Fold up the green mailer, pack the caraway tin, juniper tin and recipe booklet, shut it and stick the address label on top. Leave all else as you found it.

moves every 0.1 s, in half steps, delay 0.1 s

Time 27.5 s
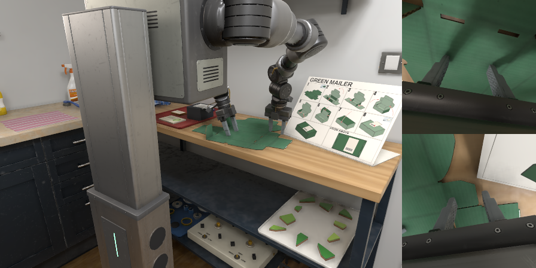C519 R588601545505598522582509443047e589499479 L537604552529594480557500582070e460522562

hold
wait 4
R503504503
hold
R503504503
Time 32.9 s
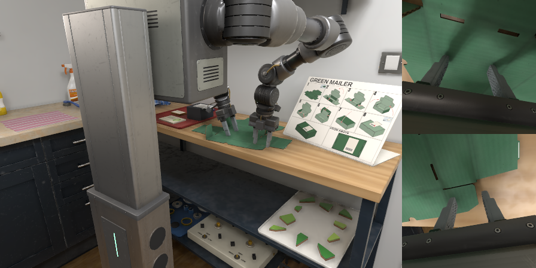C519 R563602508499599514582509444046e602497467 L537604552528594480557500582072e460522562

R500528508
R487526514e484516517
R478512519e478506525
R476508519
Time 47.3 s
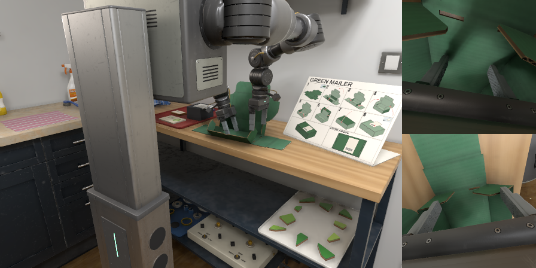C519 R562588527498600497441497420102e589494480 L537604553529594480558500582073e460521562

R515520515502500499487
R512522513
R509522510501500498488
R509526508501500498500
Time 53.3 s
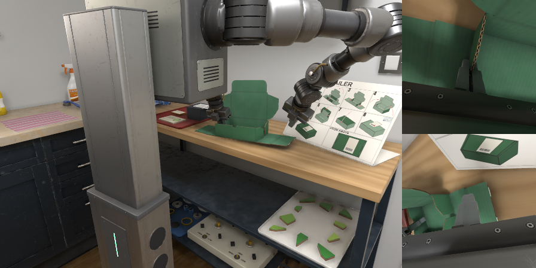C519 R598586517500576565568548444000e620494429 L527604562526594523580492440003e458511567

R535572476512496511500 L500502500494500493500
R512560492506500507500
R500534500503500503500
R498514501
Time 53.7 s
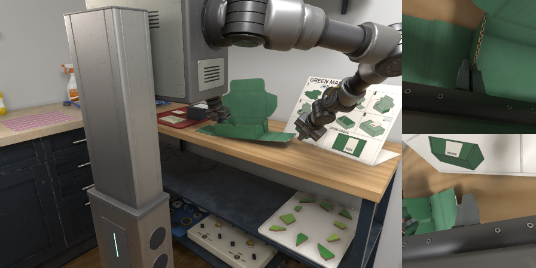C519 R604599513494571570566555450000e620506418 L527604562530593521579488440003e455511568

hold
hold
hold
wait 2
R498500501
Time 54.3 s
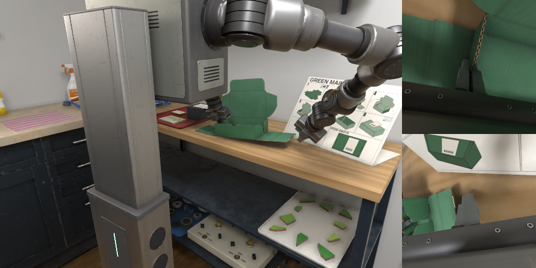C519 R604599513493571570566556450000e620508418 L527604562530593521579488440003e455511568

hold
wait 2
R481500514504500507500
R464496527508500514500 L500504500
R461478530512498520500 L500508500501500504500
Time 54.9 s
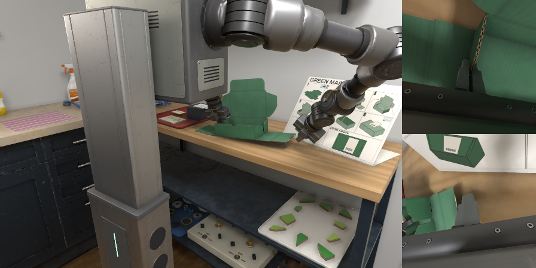C519 R602599514491569571564559451000e620508419 L527604562529593521579488440003e455511568

R469458523512498520500 L500510500505500509500
R462444527514498521500 L501514498507500510500
R459444532514498521510 L501516498507500510500
R455450538513498517507e500494515 L501520498505500511500
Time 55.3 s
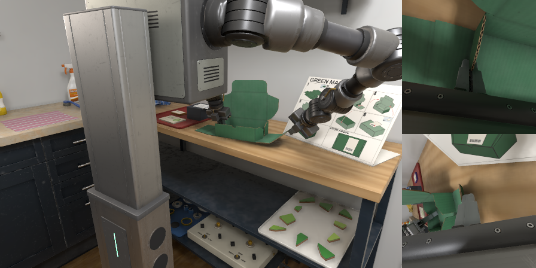C519 R595591519482561577556571457000e620509418 L527604562525594525580495440003e458511567

R449456541510498512519e498494523 L502522499505500509500
R448468544506500507500 L502522499
R450482543504500505527
R451498541501500504500
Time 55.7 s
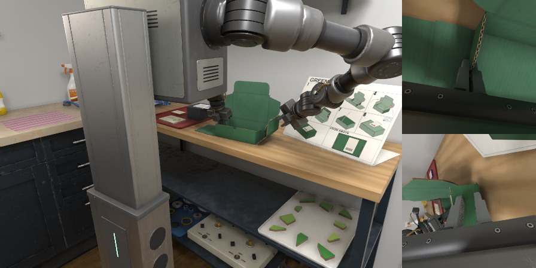C519 R585583526477555580551577462027e619508422 L527604562521594527580500440003e462510565

R455508538499500502521
R463518531497500497500
R472522527494500493507
R475526522490500488500
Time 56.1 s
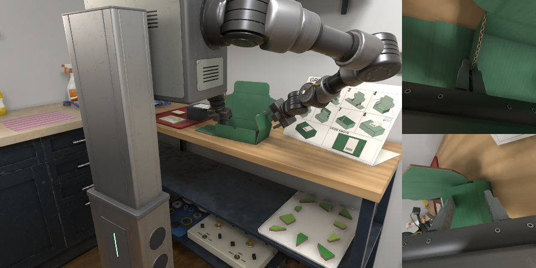C519 R577584533478555580551577461060e617511429 L527604562521594527580500440003e462511565

R477524521486500481500e487488556
R477524521480500473500
R479522523476502465496
R483524519470504454500
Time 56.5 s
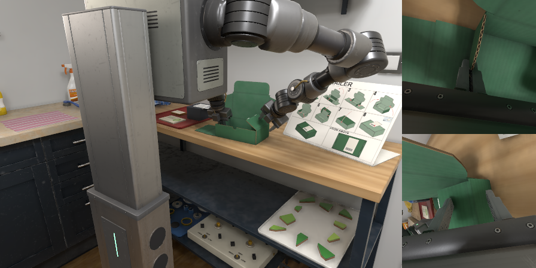C519 R572588536487566574561564454060e614510440 L527604562521594527580500440003e462511565

R489526513463504444492
R496528507459502437500e422458641
R502528506459502435496e394472647
R505532503459502435500e375492640
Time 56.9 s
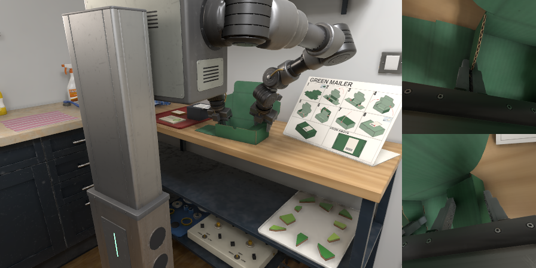C519 R569593538516581557577526442049e604503462 L527604562521594527580500440003e462511565

R509532502460502439496
R513532496465502450500
R518528491473502464488
R520520488484502480500
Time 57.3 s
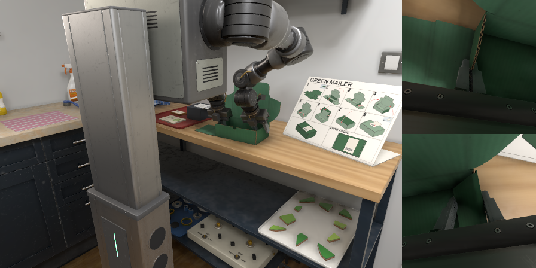C519 R571598538547580537578482441040e582504484 L527604562521594527580500440003e463511565

R512516492491500492490 L502520499
R513514494495502497490
R511516495496502499490
R511516495502502506490
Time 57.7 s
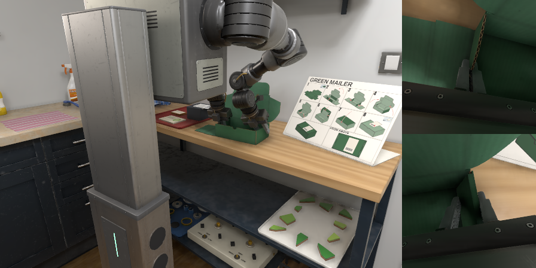C519 R572598537551579535578476442033e577505487 L527604562521594527580500440003e463511565

R511516495506502513490
R509516495509502518490
R509514495512502520490
R508514498512502520490
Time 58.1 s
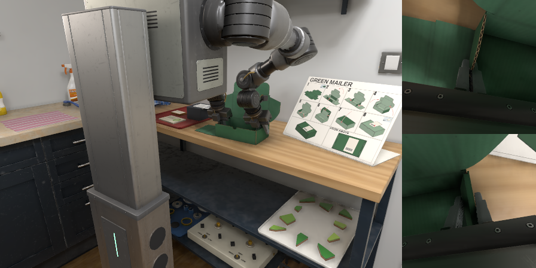C519 R572599536542581541579489440020e584504483 L527604562521594527580500440003e462511565

R508514498509502518491
R506518498505502511492
R506526498499502502500
R504532501
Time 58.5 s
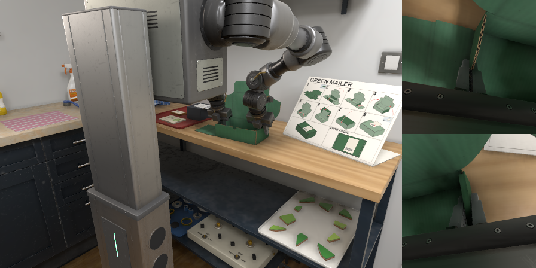C519 R573599536534581548580502440010e592504476 L527604562521594527580500440003e462511565

R504536501
R504532501
hold
R504526501498500501500
